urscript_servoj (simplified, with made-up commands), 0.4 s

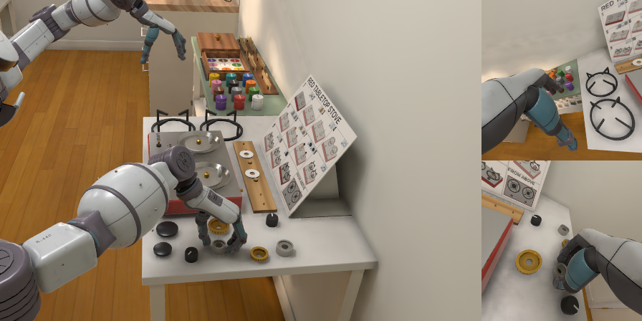R joints 134 65 -95 118 -123 80 -103, 746 -314 28, 0 0 -100, 94 -35 0, 40, tips 22 28 154, 33 88 155, 9 89 155. L joints 143 77 -75 120 75 -97 58, 643 415 242, 1 0 -100, -94 -33 -1, 119, tips 21 14 152, 33 -128 154, 9 -130 154. Torso joints 267. Base. Camera 576 -1195 843, 19 82 -53, 98 -18 8
right: servoj([2.3344, 1.1269, -1.6595, 2.0639, -2.1439, 1.3944, -1.7921])
right: rq_move(169)
right: set_thumb([0.022, 0.028, 0.154])
right: set_index([0.033, 0.088, 0.155])
right: set_middle([0.009, 0.089, 0.155])
left: servoj([2.4914, 1.3438, -1.3066, 2.1021, 1.3166, -1.6869, 1.0163])
left: rq_move(0)
left: set_thumb([0.021, 0.014, 0.152])
left: set_index([0.033, -0.128, 0.154])
left: set_middle([0.009, -0.130, 0.154])
set_torso([0.267])
set_base([0.000, 0.000, 0.0000])

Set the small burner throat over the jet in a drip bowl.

right: servoj([2.3278, 1.1295, -1.6610, 2.0682, -2.1515, 1.3900, -1.7869])
right: rq_move(190)
right: set_thumb([0.022, 0.033, 0.153])
right: set_index([0.033, 0.083, 0.155])
right: set_middle([0.009, 0.083, 0.155])
left: rq_move(1)
left: set_index([0.033, -0.130, 0.154])
set_base([0.000, 0.000, -0.0001])
